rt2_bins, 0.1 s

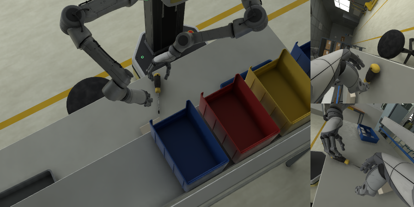R 470 -489 103, -20 4 -98, 53 84 -7, 52, tips 13 17 134, 25 85 135, 6 86 135, -12 86 131. L 395 -334 56, 47 -34 -81, 45 88 -11, 51, tips 13 -17 134, 25 -85 135, 7 -85 135, -11 -85 131. Camera 1202 -792 1878, -35 19 -92, 49 87 -1

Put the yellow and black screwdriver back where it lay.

0 122 142 126 128 128 132 125 128 128 128 128 128 128 128 128 128 128 128 128 128 140 136 128 128 130 129 128 128 128 128 128 128 128 128 128 128 128 128
